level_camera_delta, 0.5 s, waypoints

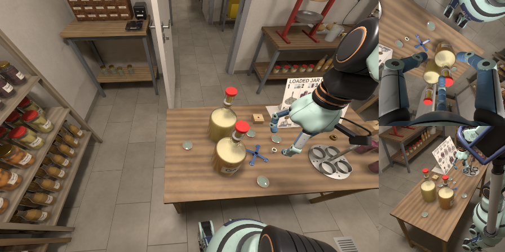R 277 361 219, 0 100 -1, -100 0 -6, 66, tips 0 -41 146, 35 20 146, -35 20 147. Base. Camera 773, 0 81 59, 100 0 0

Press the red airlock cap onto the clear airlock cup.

done
